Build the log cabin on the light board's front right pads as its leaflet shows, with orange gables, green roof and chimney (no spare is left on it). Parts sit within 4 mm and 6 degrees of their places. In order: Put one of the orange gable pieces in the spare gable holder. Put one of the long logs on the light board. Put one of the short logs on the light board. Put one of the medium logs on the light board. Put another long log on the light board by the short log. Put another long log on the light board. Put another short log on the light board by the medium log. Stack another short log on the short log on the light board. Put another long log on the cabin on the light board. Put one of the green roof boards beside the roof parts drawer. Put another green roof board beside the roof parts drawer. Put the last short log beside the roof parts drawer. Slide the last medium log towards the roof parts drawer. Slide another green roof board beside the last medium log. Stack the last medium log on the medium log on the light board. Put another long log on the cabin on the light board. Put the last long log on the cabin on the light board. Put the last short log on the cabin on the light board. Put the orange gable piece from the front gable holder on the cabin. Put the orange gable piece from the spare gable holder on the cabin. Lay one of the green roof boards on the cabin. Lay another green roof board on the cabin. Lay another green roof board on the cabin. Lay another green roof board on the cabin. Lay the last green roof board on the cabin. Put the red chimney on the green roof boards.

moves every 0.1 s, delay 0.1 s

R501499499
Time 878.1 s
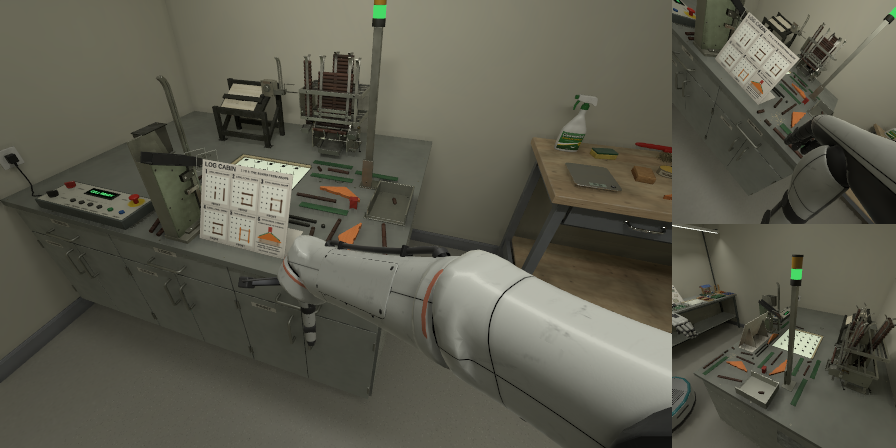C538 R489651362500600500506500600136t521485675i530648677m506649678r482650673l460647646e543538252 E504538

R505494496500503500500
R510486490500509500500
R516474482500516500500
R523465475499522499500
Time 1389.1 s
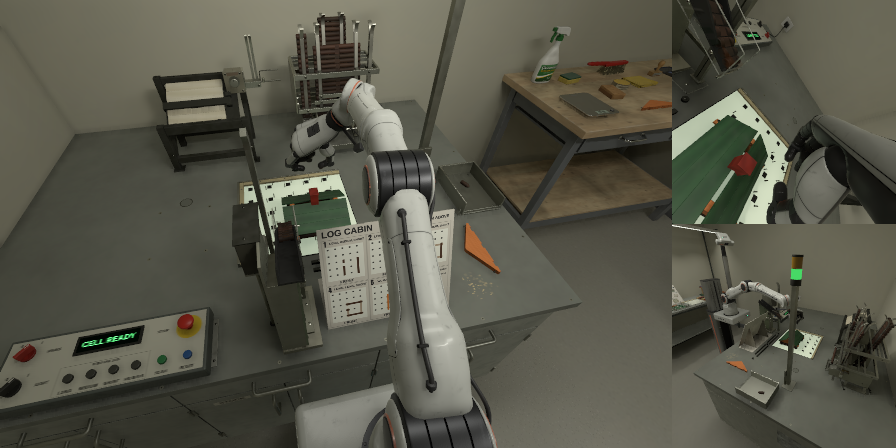C547 R481659456496594535402503482023t523535655i524597657m509562605r486557593l470556585e525583342 E488547

hold
hold
hold
hold
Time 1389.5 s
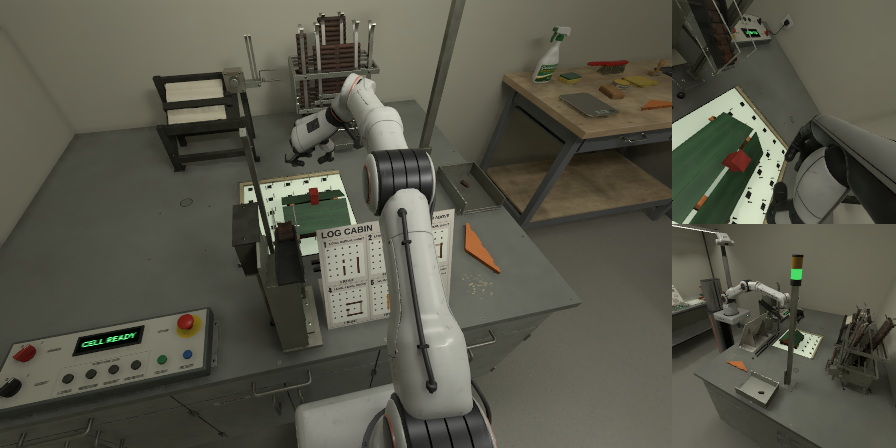C547 R481656457497593537402504482023t523535655i524597657m509562605r486557593l470556585e525582342 E488547

hold
hold
hold
hold
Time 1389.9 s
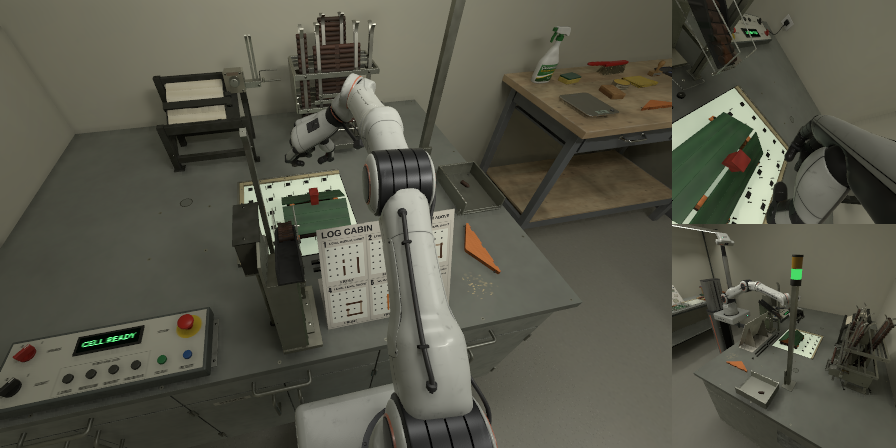C547 R481657457497593537402504482023t523535655i524597657m509562605r486557593l470556585e525582342 E488547

hold
hold
hold
hold
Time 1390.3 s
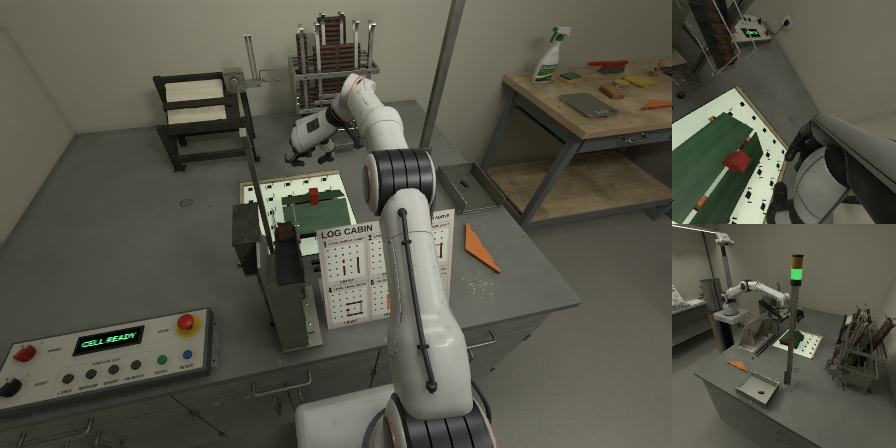C547 R481657457497593537402504482023t523535655i524597657m509562605r486557593l470556585e525582342 E488547

done
